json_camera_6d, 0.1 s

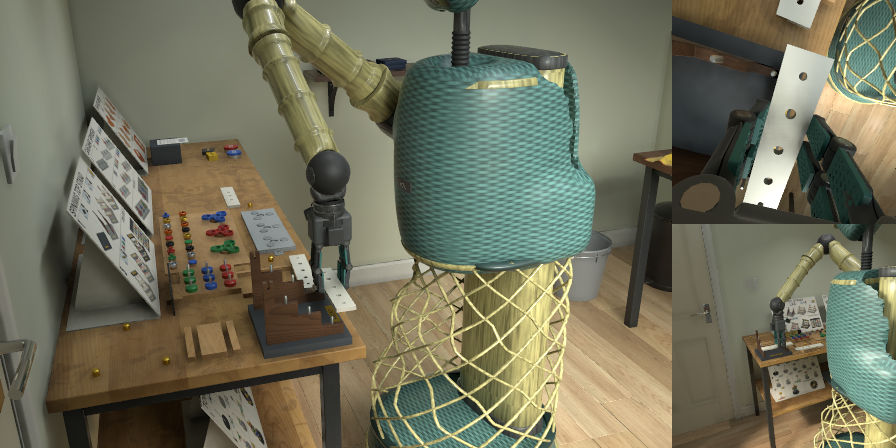R -11 114 1442, 2 93 36, 96 -11 25, 39. Base. Camera 711, -3 -93 -36
{"arm": {"position": [-0.011, 0.114, 1.442], "rotation": [-0.271, -0.338, 0.901, 0.962, -0.115, 0.247], "gripper": 0.039}, "base": [0.000, 0.000, 0.000]}

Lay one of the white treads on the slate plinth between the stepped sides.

{"arm": {"position": [-0.025, 0.120, 1.435], "rotation": [-0.271, -0.338, 0.901, 0.962, -0.123, 0.243], "gripper": 0.029}, "base": [0.000, 0.000, 0.000]}
